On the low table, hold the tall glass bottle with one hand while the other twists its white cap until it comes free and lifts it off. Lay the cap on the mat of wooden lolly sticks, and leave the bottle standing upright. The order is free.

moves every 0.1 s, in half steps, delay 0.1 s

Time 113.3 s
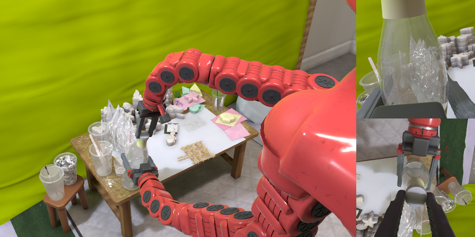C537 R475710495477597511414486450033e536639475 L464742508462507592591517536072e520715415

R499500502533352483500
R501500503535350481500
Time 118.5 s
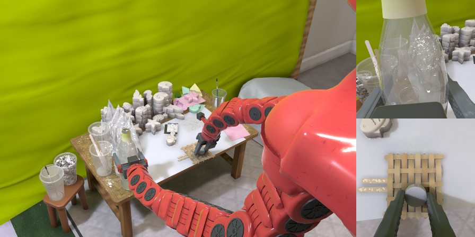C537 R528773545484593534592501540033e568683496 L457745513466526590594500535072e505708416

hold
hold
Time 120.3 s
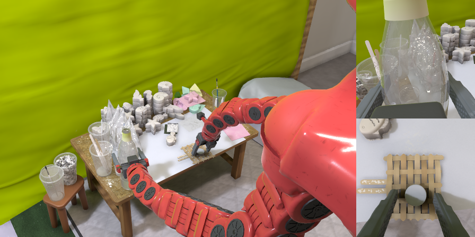C537 R528773545484592534592501540056e568683497 L457744513466526590594500535080e505707416

R500448496 L501474487
R504438493 L501458482
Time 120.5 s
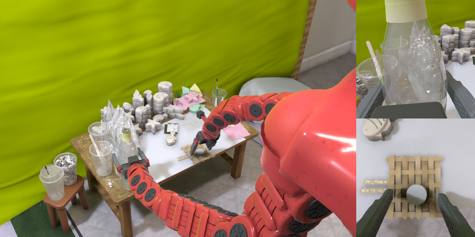C537 R528770545484592535592501540077e568680497 L457743512466525590593499536080e506707415

R504430493 L503454476
R508440491 L505460473
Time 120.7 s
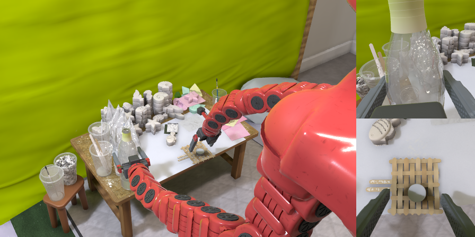C537 R528765544483592535592501540080e568673499 L458740510465525590593499536080e505705412

R505446491 L506466471502502501500
R500452493 L505476468
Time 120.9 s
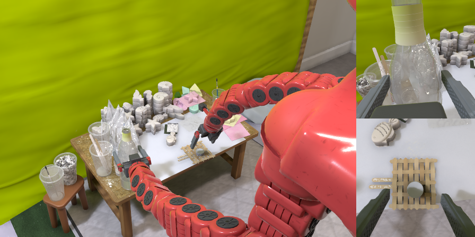C537 R529759543484592535592501540080e568666499 L459737507465525590593499536080e503702408

R500458488 L506478466
R498456492 L510480464
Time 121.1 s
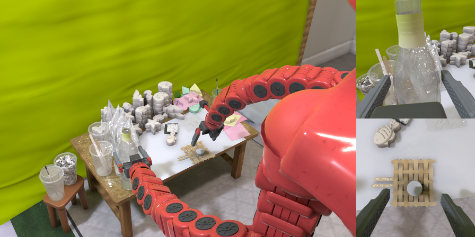C537 R530756542484592535592501540080e568661499 L460735504465525590593499537080e502702403

R497462489 L514486453
R498466492 L526482441
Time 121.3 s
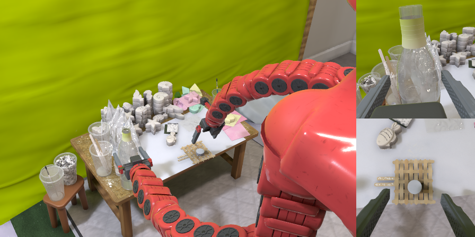C537 R530752542484592535592501540080e567657499 L460734501464525590593500537080e502703399

R498472492 L529484427500504500500
R497480494 L529484427
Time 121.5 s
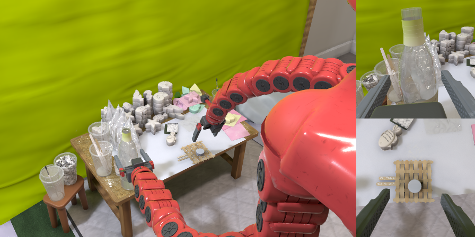C537 R531749541484592535592501540080e567653498 L462733496465525590593500537080e502705393

L527490435
L521498452
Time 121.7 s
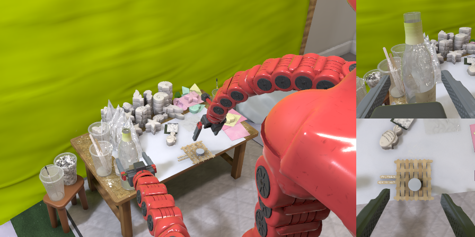C537 R531747540484592535592501540080e568651497 L464730490465525590593500536080e504708386

R494502503
L509508489
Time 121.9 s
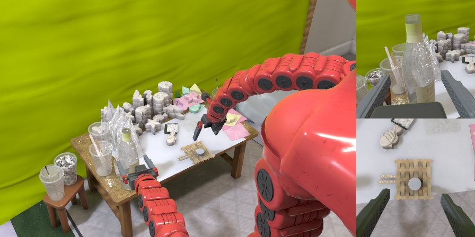C537 R531747540484593534592501540080e568651497 L466730487465525590593500536080e505708381

hold
hold
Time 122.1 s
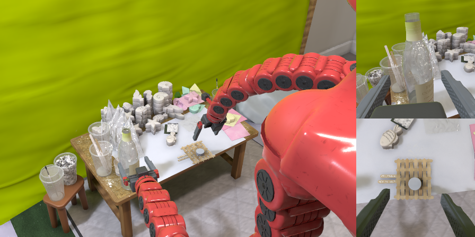C537 R531747540484593534592501540080e568651497 L466730486466525591593500536080e505708379

hold
hold
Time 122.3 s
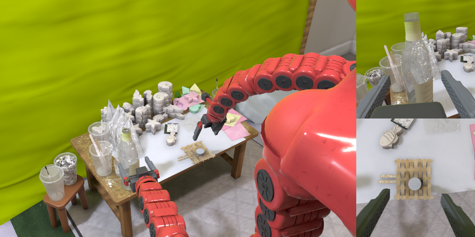C537 R531747540484593534592501540080e568651497 L467730486466525591594500535080e505708379

hold
hold
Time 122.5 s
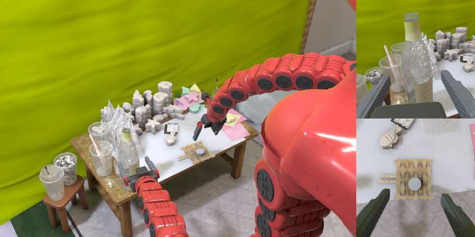C537 R531747540484593534592501540080e568651497 L467730486466525591594500535080e505708379

hold
hold
